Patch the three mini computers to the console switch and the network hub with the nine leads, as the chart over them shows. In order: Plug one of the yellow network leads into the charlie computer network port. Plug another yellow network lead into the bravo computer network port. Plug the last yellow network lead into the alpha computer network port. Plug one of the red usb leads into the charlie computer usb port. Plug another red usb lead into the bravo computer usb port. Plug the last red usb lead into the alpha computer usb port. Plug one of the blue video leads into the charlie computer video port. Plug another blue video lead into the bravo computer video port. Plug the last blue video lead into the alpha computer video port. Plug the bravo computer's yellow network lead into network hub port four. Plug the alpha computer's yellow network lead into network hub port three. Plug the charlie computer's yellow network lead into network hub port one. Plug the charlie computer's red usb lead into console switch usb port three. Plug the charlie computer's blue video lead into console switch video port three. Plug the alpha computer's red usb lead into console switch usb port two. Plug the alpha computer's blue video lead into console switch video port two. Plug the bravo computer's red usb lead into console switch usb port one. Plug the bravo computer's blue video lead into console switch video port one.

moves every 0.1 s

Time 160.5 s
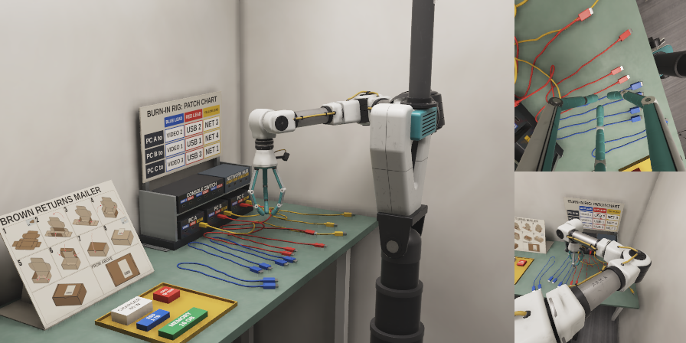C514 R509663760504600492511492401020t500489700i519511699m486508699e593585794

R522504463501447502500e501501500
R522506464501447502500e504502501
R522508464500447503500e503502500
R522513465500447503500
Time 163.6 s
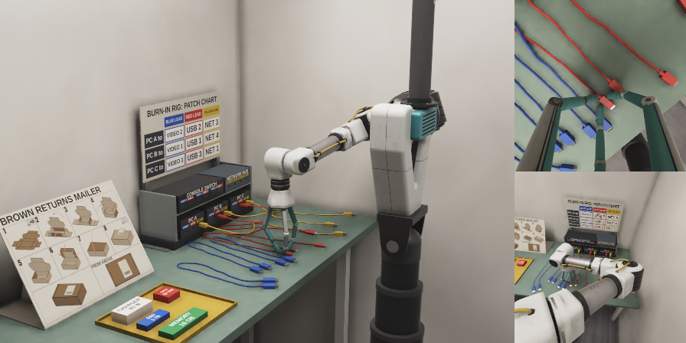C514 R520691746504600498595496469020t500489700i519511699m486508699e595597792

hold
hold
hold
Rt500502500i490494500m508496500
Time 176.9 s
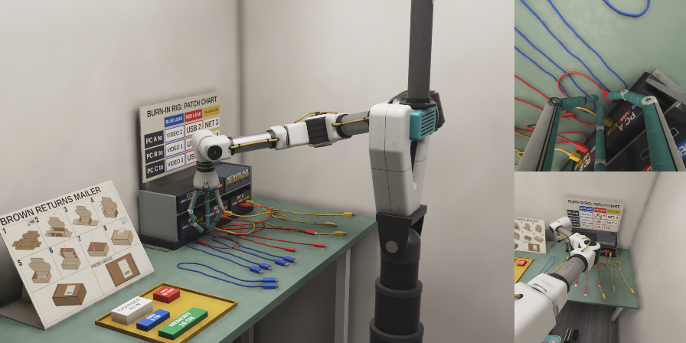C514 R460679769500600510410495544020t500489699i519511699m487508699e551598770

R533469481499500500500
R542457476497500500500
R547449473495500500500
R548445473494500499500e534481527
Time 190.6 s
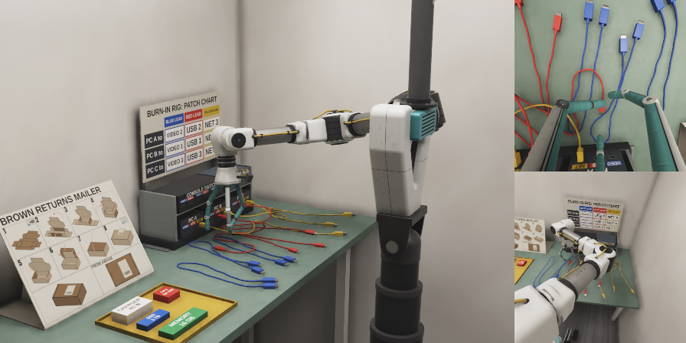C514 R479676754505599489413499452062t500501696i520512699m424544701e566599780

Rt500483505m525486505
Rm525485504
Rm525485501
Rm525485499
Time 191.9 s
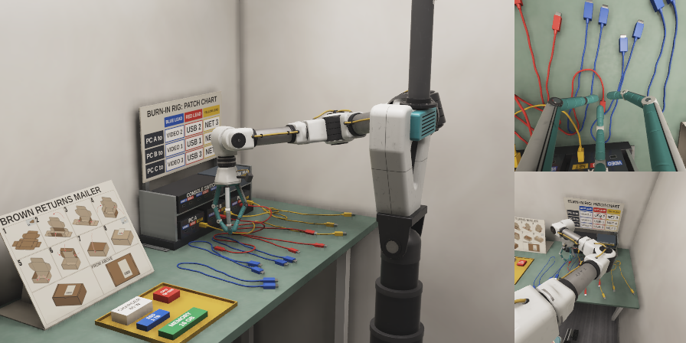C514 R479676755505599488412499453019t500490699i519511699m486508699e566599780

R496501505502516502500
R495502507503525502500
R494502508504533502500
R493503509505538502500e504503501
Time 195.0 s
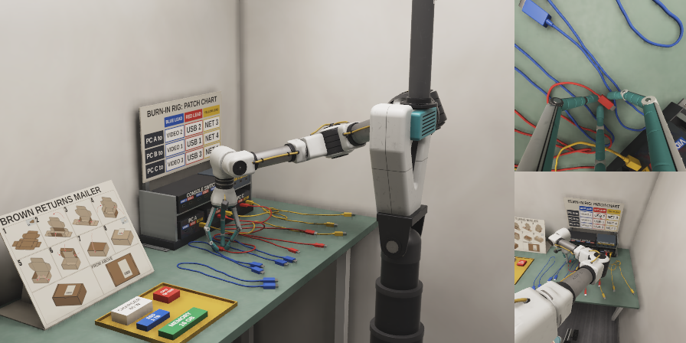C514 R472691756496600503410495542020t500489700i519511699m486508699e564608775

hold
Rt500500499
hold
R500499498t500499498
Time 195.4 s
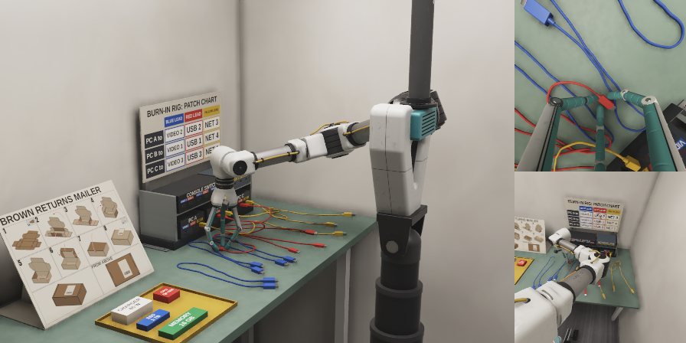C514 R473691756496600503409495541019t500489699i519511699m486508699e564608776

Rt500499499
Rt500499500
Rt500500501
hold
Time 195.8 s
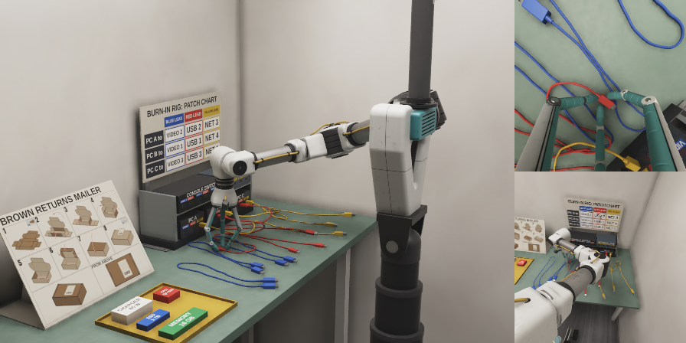C514 R473691756496600503409495541020t500488699i519511699m486508699e564608775

hold
Rt500503500i496498500m504498500
Ri490494500m508495500
Rt500504500i491495500
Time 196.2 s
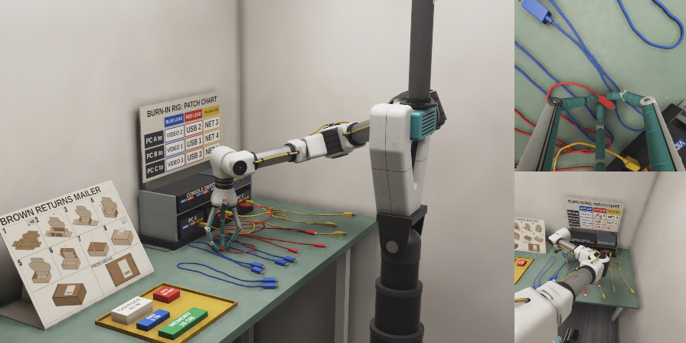C514 R473691756496600503409495541015t500490699i517510700m490506699e564608775

Rt500504500i487492499
Rt500506500i484491497m508497499
Rt500507499i483490496m512496498
Rt500509498i480488493m516496497
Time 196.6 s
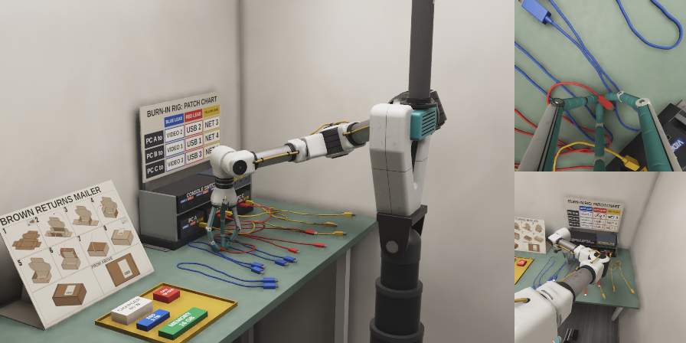C514 R472691756496600503409495541012t500490701i514508702m490504701e564608776

Rt500510496i478487491m520495494
Rt500510495m523495491
hold
hold
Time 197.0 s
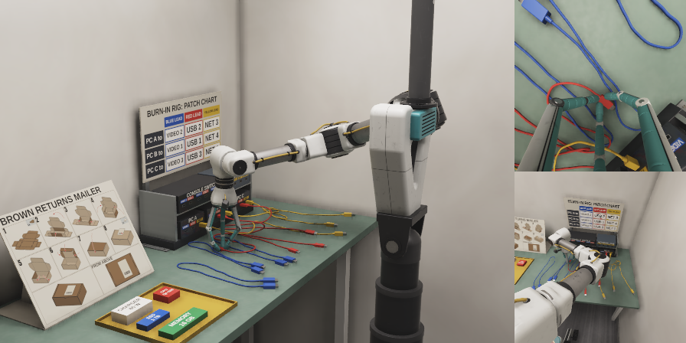C514 R472691756496600503409495541010t500491700i514508702m492503701e564608776

Rt500501499i491496495m505500496
Rt500501500i489496494m507500495
R501499499t500502500i487495494m509501495
R501494499t500504500i482493493m513500495
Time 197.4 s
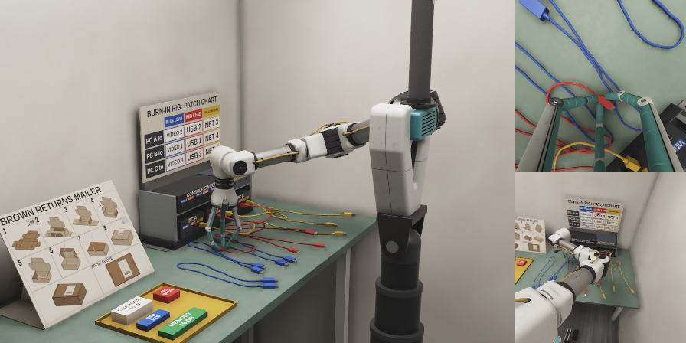C514 R473691756496600503409495541012t500490700i515508700m490504699e564608776

R501487499t500505500i478491492m517499495
R500475499t500506499i477490492m520498495
R501463499
R502449500501499501500
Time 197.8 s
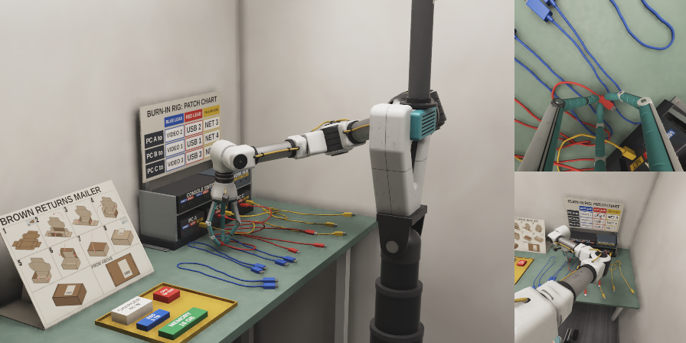C514 R473685756496600503409495541011t500491701i514508700m491505700e565606777

R502442503502498503500t500500499i493497499m504498499
R499457511502497504500t500500498i489494498m507497498
R492481519503496504500t500501497i484492496m510496497e505488507
R481509525502497504500t500503496i479490493m514496495
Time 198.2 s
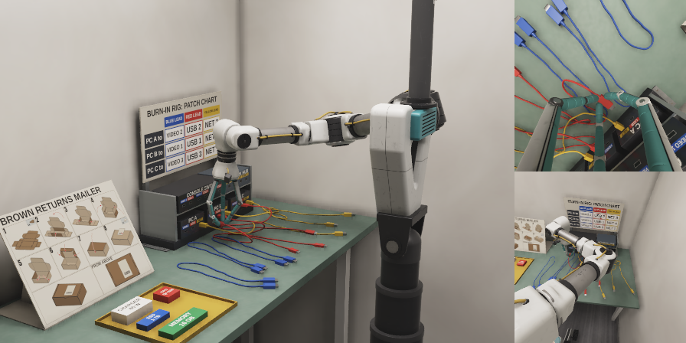C514 R472670760492600505408491538012t500489699i514507702m490503701e567600780

R471524525502497503500t500505497i476490491m517497494
R468527521t500507499i475491491m521498493
R470522517
R477512512
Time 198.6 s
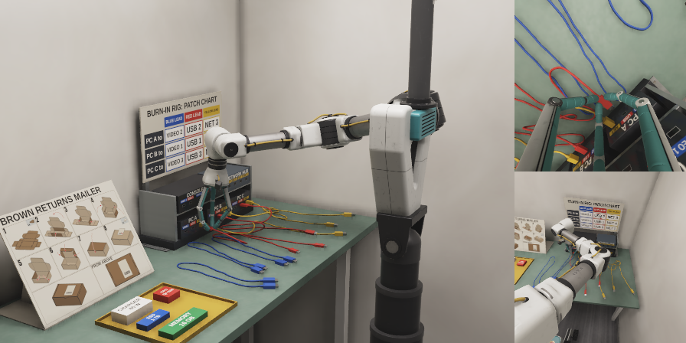C514 R462678768490599506407488535011t500490699i513507701m490502700e561601776

R485506508501500501500
hold
R497500501
R500499499501500501500
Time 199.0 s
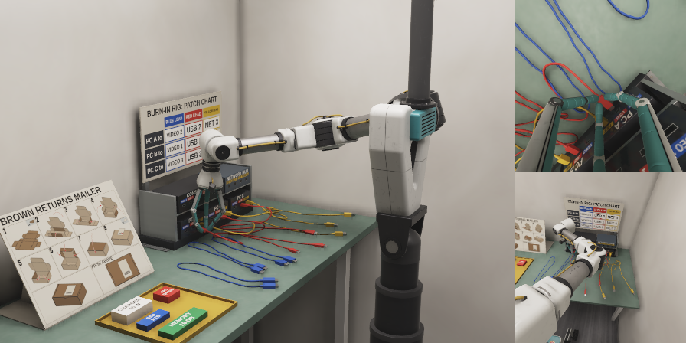C514 R458680770489599506407488535011t500490699i513508702m490502700e557602773

hold
hold
R500499499500498502500
R499499499500496503500
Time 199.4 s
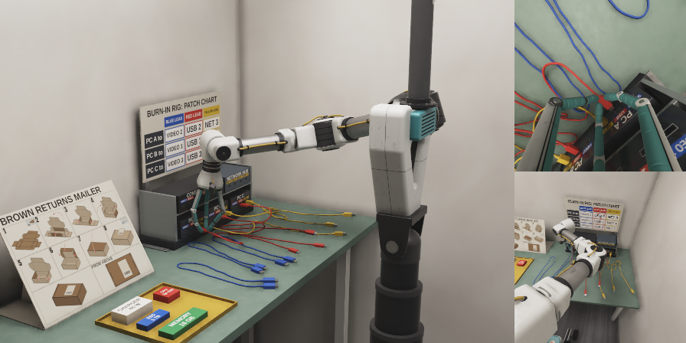C514 R457680770488599507407486535011t500490699i513508702m490502700e558602774

R498499499500495504500
R498499499501496503500
R499499499501497502500
hold
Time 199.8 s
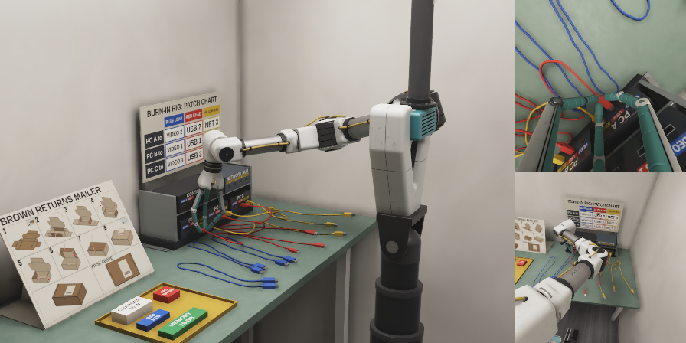C514 R456680771484599507406483530011t500490699i513508702m490502700e560603775

hold
hold
R500499499500500499500
R498499499500500498500
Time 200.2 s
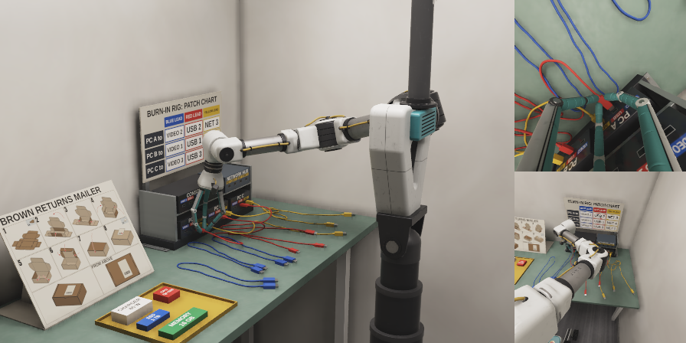C514 R456681771484599506406483529011t500490699i513508702m490502700e560603775

R496498500
R496498501
R496498502
R496497501
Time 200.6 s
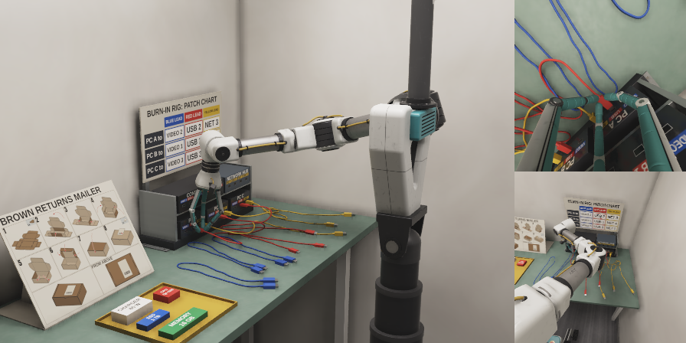C514 R455680771486599506406484529011t500490699i513508702m490502700e558602773

R496496501
R497495500
Rt500503500i494496496m507502498
Rt500505500i491495494m511503497
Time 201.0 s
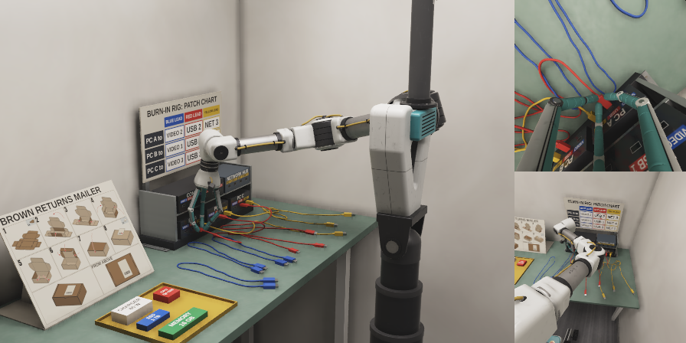C514 R454680772486599506406485529012t500489700i514507701m490502701e557602773

Rt500507500i490495494m515504496
Rt500509499i485494493m519505494
Rt500511498i481492493m523505493
Rt500523491i478491492m526504491
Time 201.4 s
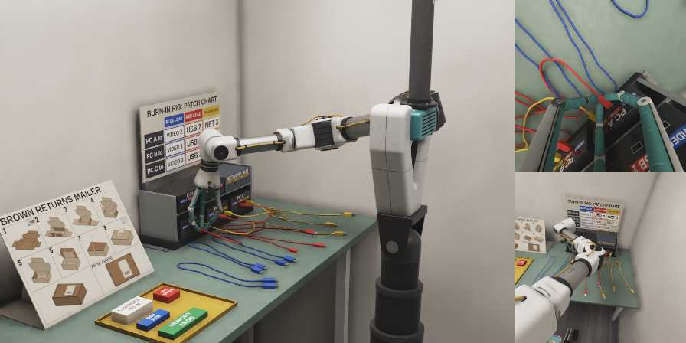C514 R455680772486599506406485530011t500491701i514508700m491504701e557602773

Rt500526489i478492493m529504490
Rm531502488
Ri479489493m530501489
Ri479487492m529499489
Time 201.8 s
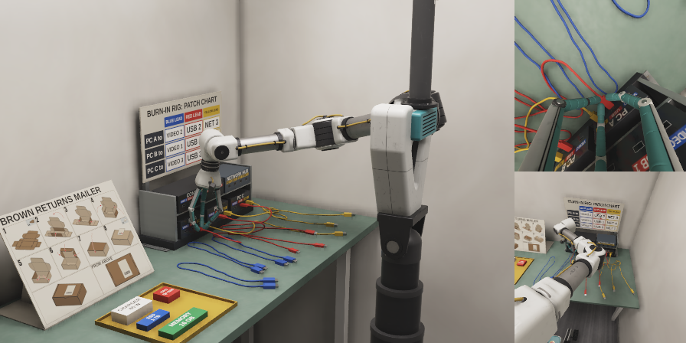C514 R455680772486599506406485530010t500495699i514510701m492507701e557602773

Ri479485491m529498489
hold
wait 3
R494498500504500506500
R492498501507500511500
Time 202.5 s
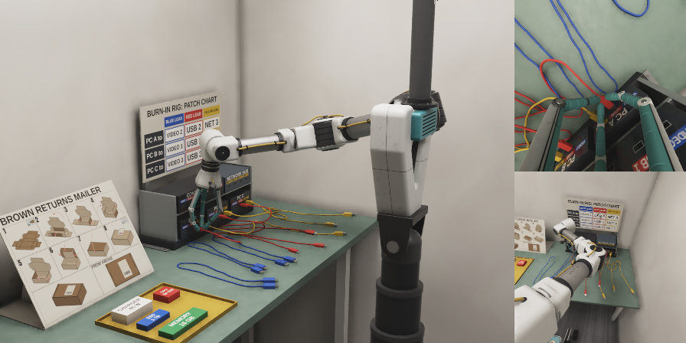C514 R455680772484598508406482530010t500494699i515509701m492506700e557602773

R490497502508500513500e516505510
R487496502506499511500
R486496502
R486496502i491499498m504497498
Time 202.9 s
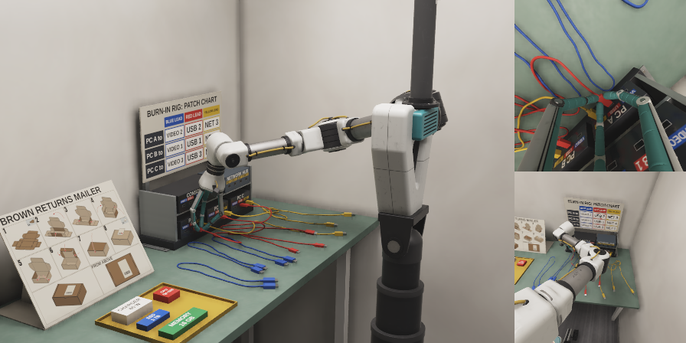C514 R454680773476596514408472528010t500490700i515505700m492503700e562604776

Ri486500497m506497498
R488495502501500503500i481500496m509498497
R493497502i478498494m514499495
R495498501i475496492m518500494
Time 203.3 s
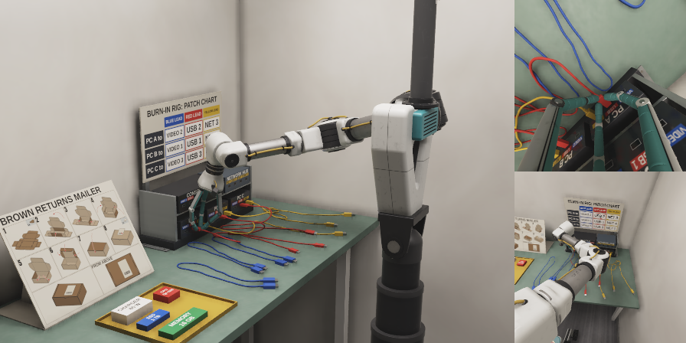C514 R453680773475596514408472528010t500491700i513508701m490503701e561604775

R497498500i473495490m522501492
R498499499
Ri496497498m505500498
Ri494493497m509498498
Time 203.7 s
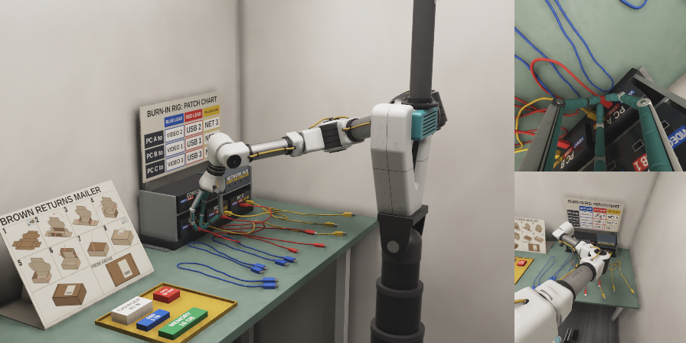C514 R454680772474596515409471528010t500494699i514510701m490505701e562604776

Ri490488495m513495496
Ri486485492m518494494
Ri482483491m521492492
Rt500494500i495492495m514495495
Rt500490500i500497497m512497496
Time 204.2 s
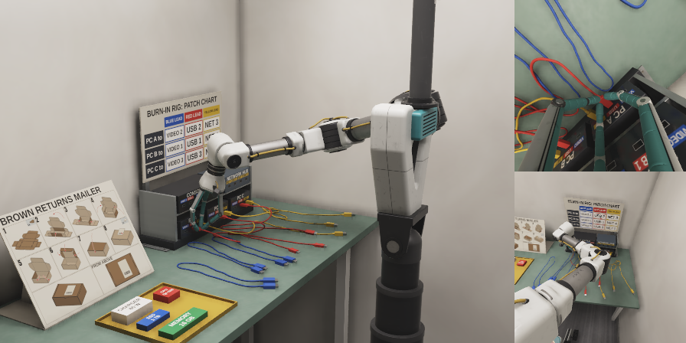C514 R453680773474595515409471528010t500492699i515505700m491503701e563604776

Rt500489499i505502497m510500496
Ri508511500m507505497
Rt500498500i511518503m504511498
Rt500505501i504508504m500515501
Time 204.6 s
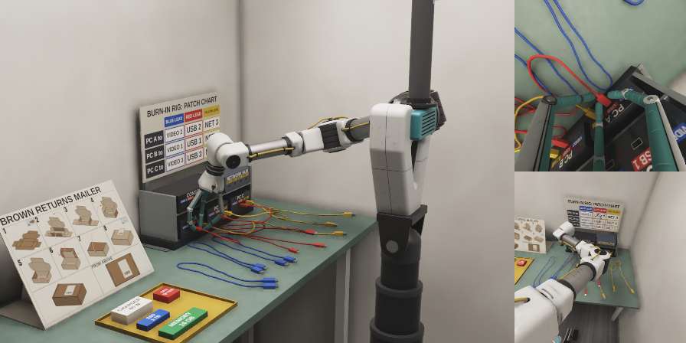C514 R453680773473595515409470528023t500482698i523514699m492503699e563604776

Rt500507501i498499502m497517502
Rt500506500i495493500m495514504
Rm494510505
Rm495504504
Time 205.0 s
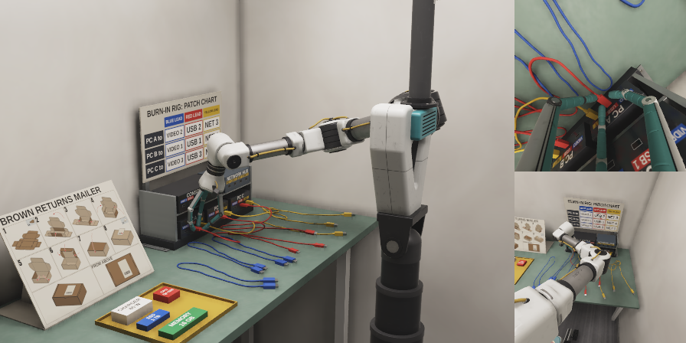C514 R453680773473595515409470528024t500487700i521512701m488511702e563604776

Ri499499500m496499503
Rm499494500
Rt500504499m502491497
Rt500506499m505491495
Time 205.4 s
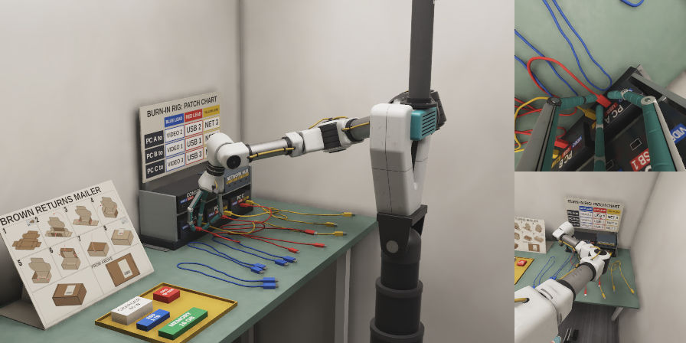C514 R453680773473595515409470528022t500487700i520512701m486505703e563604776

R500497498t500509498m503499497
R503493497t500511497m501503500
R507485494t500512497m500504501
R515472489500499501500t500512496m500503501
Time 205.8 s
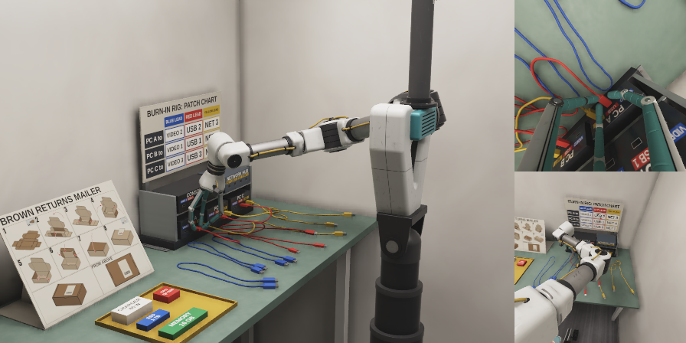C514 R454679772473595515409470528016t500493699i520512701m488505701e564604777

R524461484500495500500t500507497
R535461478499482499500t500494502m499501500e529482523
R540466474499468497500t500490503i501500499m499501499e535480525
R541477472499456496500t500491503m499501499e533481522
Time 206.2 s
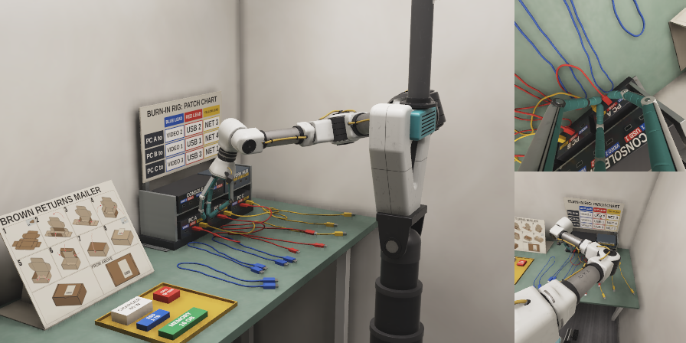C514 R463666766471595510405470512016t500494698i520511700m488506701e572598784

R538485472500450495500i501501499m499501499
R535492471500448494500
R532495471501447495500t500499500
R532497471501447495500
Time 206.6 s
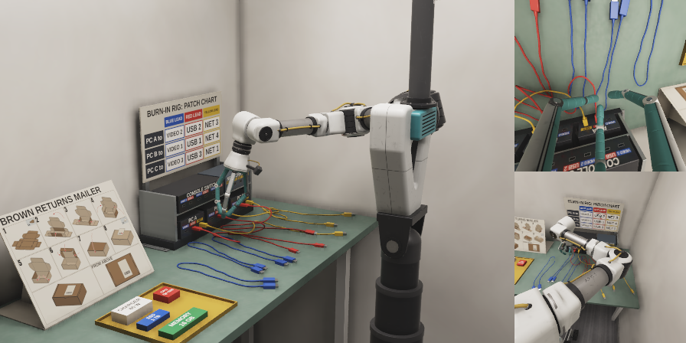C514 R476663755476597494414476456021t500490699i521512700m487507700e580594789

R532498471502447495500
R532499471502448496500
R531499470503448496500e498492501
R531500469504448497500e498492501
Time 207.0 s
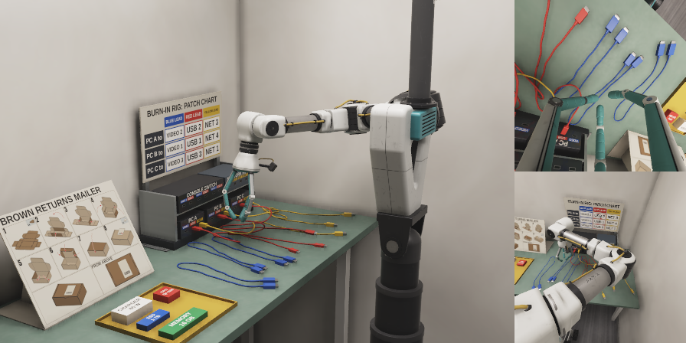C514 R488663745487598485455481413021t500489699i521512700m487507700e582592790

R530500469504448498500
R531501468504448498500
R531502469505448499500
R531504469505448500500
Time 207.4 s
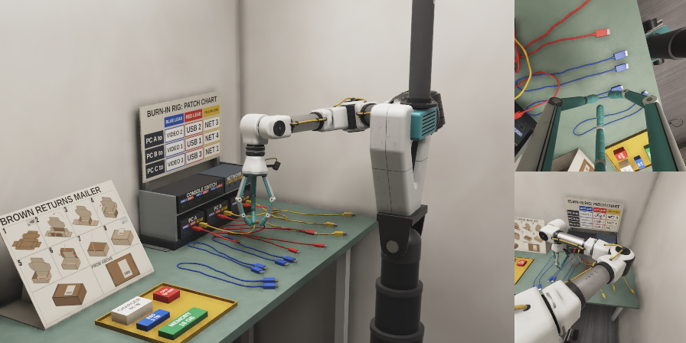C514 R499663735499599486514486402021t500489699i521512700m487507700e580590789

R531507469505448501500
R531512470504448501500e496503498
R530519471504450501500e495505497
R525527475503459501500
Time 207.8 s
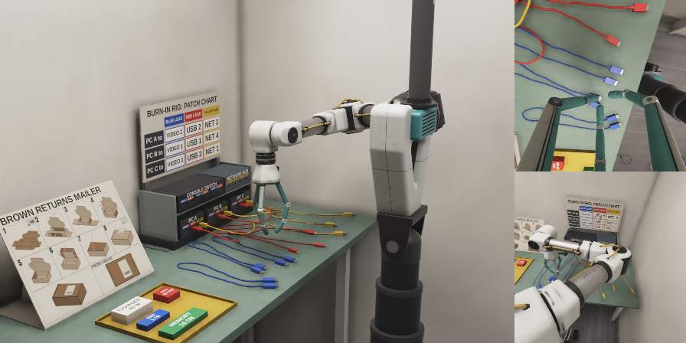C514 R510667725504600492569492428021t500489699i521512700m487507700e578591788

R519531481502469501500
R511528489501482501500
R506521494
R502511497500497501500
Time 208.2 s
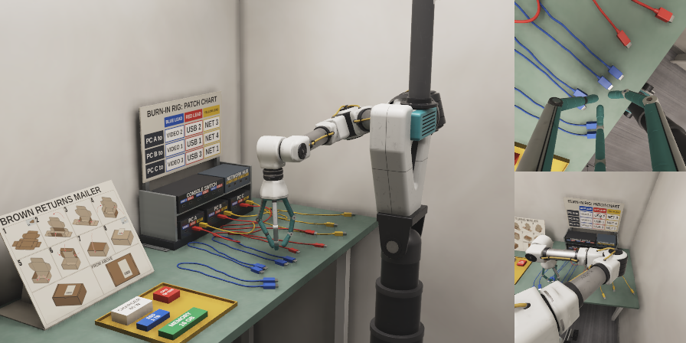C514 R515677721505600495586494450021t500489699i521512700m487507700e577596787

hold
hold
hold
R504499502500499500500
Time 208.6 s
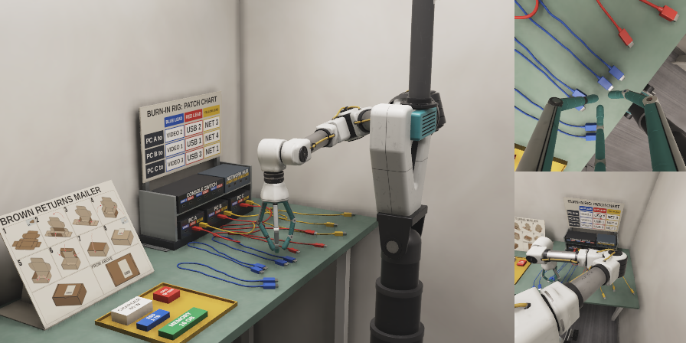C514 R515679721504600495587494451021t500489699i521512700m487507700e577596787

R508500505500498500500
R515500510501496500500
R520500513501494499500
R518499512501494499500
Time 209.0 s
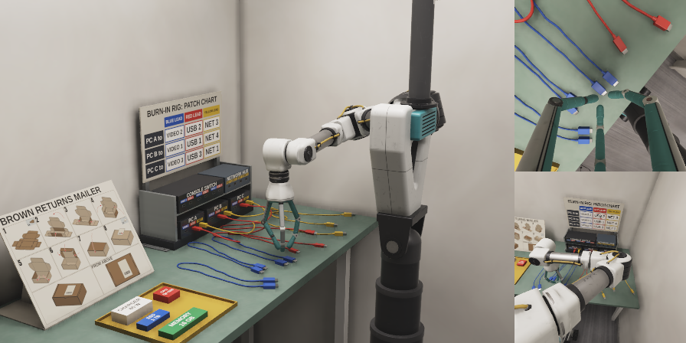C514 R520679725505600496589494455021t500489699i521512700m487507700e582596789

R514499509500495500500
hold
R504499501500499500500
R501499499
hold
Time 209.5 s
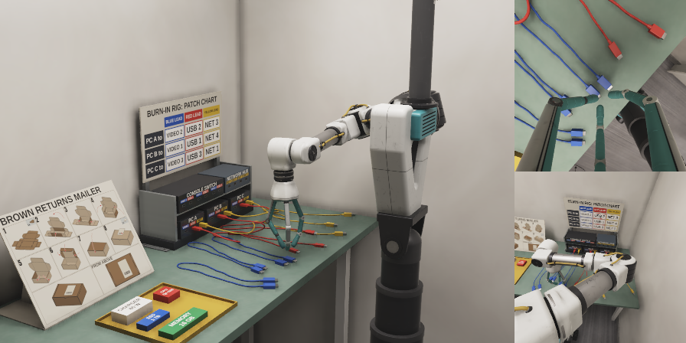C514 R523679726505600496591494458021t500489699i521512700m487507700e586595790

hold
R500501503
R500504508500501500500
R499509514500502500500
R499513517500503500500
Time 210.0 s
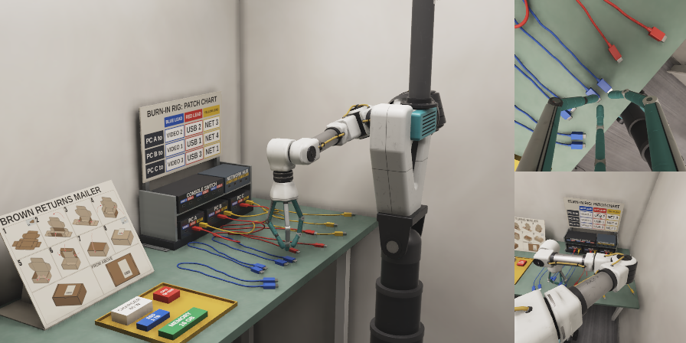C514 R523680729505600496590494457021t500489699i521512700m487507700e587595791

R499518515501503500500
R500521511
R500521506
R500518502500501500500
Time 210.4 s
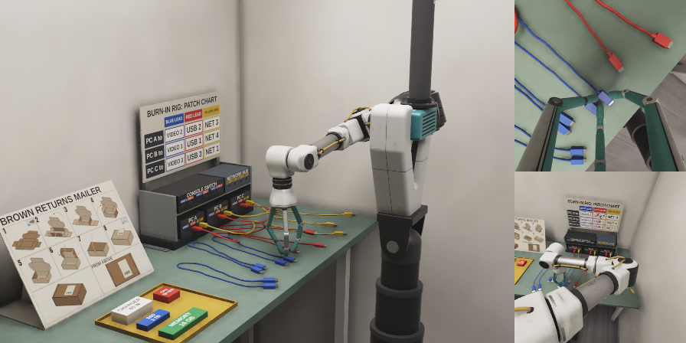C514 R522687734505600496589494455021t500489699i521512700m487507700e590598791

R500513500
R500509499
hold
hold
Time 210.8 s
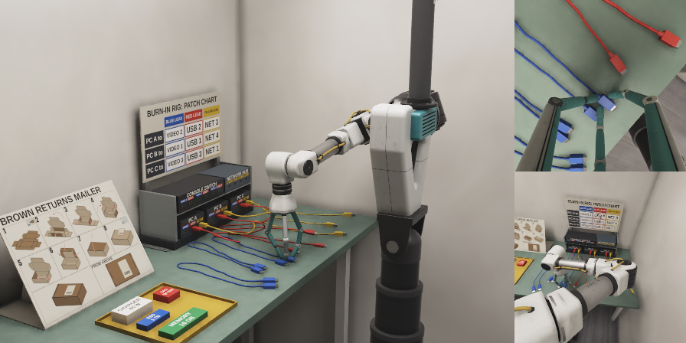C514 R522691734505600496589494454021t500489699i521512700m487507700e590600790

hold
Rt500502500i490494500m508496500
hold
Rm508495499
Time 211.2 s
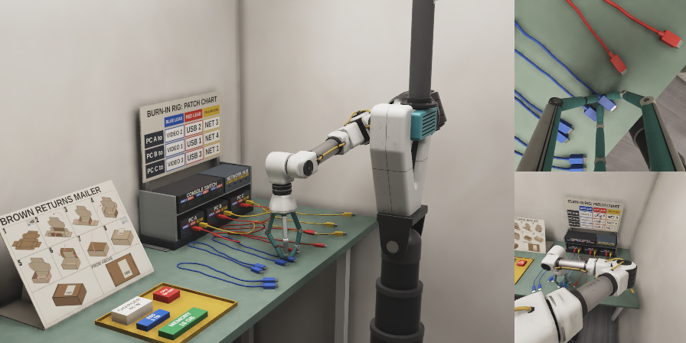C514 R522691734505600496589494454016t500490700i518510701m489506701e590600790

Rt500503500i487493498m513494497
Rt500505500i482491496m517492495
Rt500507500i479490494m521491493
R500500499t500508498i476489491m524491490
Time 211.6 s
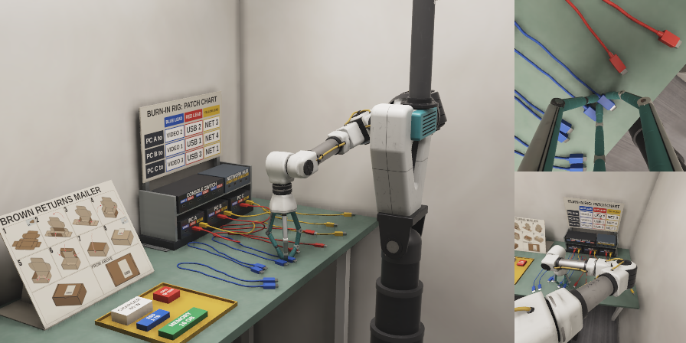C514 R522691734505600496589494454014t500490701i517509702m490504702e590600790

Rt500509497i475490491m525493490
Rt500509495m526494490
hold
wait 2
R500495499
